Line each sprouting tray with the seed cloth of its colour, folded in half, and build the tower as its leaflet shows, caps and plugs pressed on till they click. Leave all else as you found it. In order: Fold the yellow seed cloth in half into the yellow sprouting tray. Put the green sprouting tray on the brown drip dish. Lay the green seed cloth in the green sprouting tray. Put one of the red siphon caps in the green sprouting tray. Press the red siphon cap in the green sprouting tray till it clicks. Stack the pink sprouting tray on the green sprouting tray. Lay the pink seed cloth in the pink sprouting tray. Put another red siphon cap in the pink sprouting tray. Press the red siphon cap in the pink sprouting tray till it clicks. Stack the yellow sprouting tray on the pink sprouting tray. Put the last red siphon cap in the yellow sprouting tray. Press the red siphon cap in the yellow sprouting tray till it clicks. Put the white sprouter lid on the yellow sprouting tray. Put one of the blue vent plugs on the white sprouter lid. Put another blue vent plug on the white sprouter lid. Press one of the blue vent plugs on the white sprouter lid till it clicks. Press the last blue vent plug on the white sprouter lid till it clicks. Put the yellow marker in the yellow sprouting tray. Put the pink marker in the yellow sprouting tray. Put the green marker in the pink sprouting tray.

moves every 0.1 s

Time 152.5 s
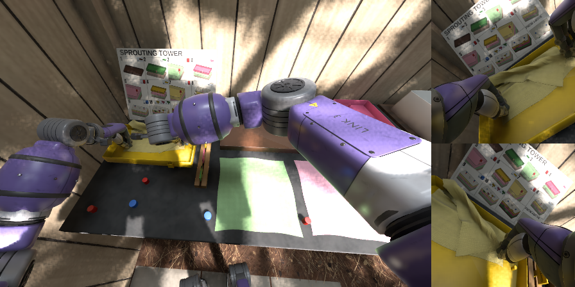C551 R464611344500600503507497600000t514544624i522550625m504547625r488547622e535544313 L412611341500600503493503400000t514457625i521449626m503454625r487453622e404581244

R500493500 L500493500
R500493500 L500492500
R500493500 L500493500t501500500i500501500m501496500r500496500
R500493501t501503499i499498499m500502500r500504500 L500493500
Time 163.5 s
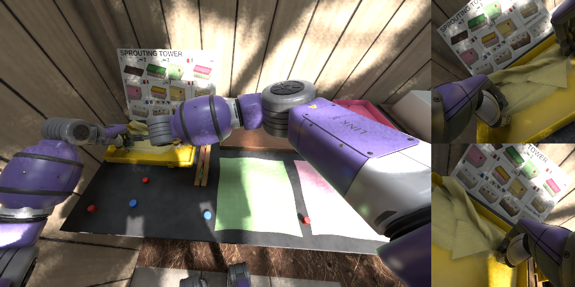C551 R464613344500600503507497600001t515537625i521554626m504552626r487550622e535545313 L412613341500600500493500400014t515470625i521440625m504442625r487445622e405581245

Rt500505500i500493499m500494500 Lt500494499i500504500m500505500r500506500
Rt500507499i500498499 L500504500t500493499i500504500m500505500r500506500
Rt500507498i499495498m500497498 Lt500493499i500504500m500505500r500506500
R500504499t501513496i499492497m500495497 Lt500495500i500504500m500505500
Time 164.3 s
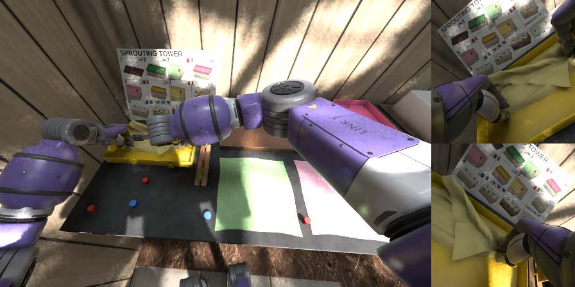C551 R464612344500600502507498600000t515536626i521551626m503550626r487547622e535545313 L412613341500600501493501400000t515463625i521447626m504451626r487453622e405581245

Lt500496499i500504499m500501499
R501504500 Lt501491497i499506498m501504499
Lt501486495i499508497m501505498
L500504500t501485495
hold
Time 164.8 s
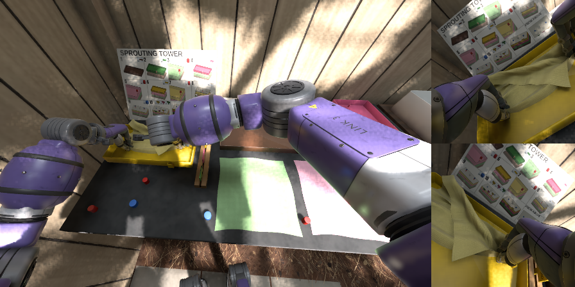C551 R464612344500600502507498600000t515536626i521551626m503550626r487547622e535545313 L412613341500600501493501400000t515464625i522450625m504452626r487453622e405581245

hold
hold
hold
hold
hold
hold
hold
hold
R501505500
hold
R501504500
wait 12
R500502500 L500501500
R500500499499500500500 L499499500
R500498499 L499497500
R500496500 L500495500
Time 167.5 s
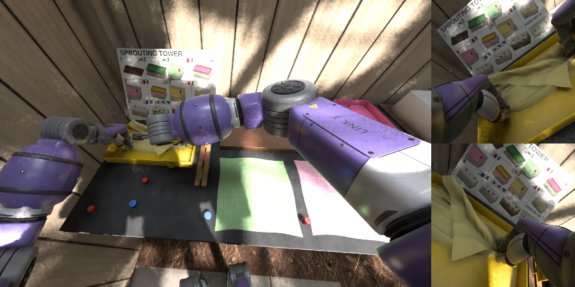C551 R464612343500600501507499600000t515536626i521551626m503550627r487547622e536545313 L412612341500600500493500400000t515464625i522450625m504452626r487453622e405581245

R500494500 L500494500
R500494499499500500500 L500494500
R500495499 L500494500499500499500
R500495500 L499494500
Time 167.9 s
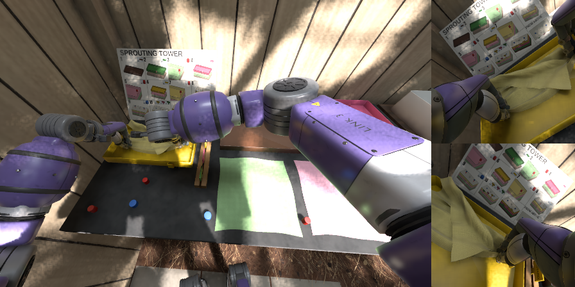C551 R464610343500600501507499600000t515536626i521551626m503550627r487547622e536544313 L413610341500600500493500400000t515464625i522450625m504452626r487453622e404580246

R500495500499500500500 L499494500
R500494500 L500494500
R500492499 L500492500
R500491498 L500491501
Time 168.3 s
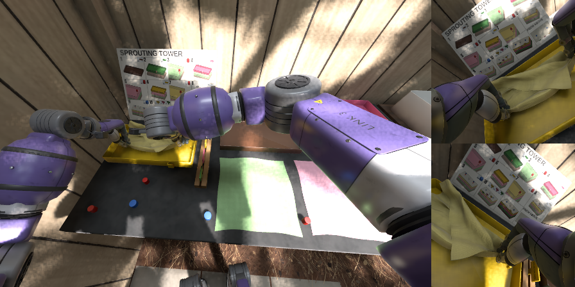C551 R464607343500600500507500600000t515536626i521551626m503550627r487547622e537542314 L412607341501600500493500400000t515464625i522450625m504452626r487453622e403579246

R500490498 L500490501
R500489498 L501489501
R499489498 L501489501
R499489498 L500490500
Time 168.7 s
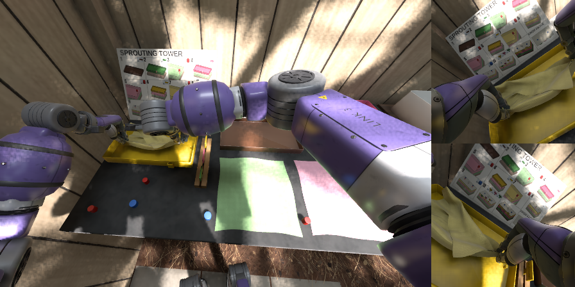C551 R464603342500600500507500600000t515536626i521551626m503550627r487547622e537540314 L412602341501600500493500400000t515464625i522450625m504452626r487453622e403578248

R499489498 L500489501
R500489498e501491502 L500489501
R500490498 L501489501
R500490498 L500489501
